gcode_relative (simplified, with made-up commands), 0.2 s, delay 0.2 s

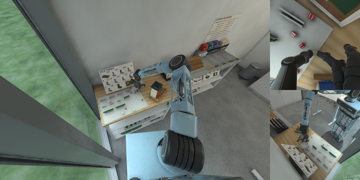R 800 78 49, 5 -4 -100, 74 -67 6, 9, tips 0 -18 174, 30 100 174, 0 15 176, -30 100 174. Camera 14 196 1087, 60 -6 -80, -10 -100 0

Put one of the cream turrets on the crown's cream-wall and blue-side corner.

G91 G1 X0.6 Y-0.7 Z4.1 A0.0 B0.0 C0.0 S0.0
M100 (ring) 0.0 -2.5 1.0
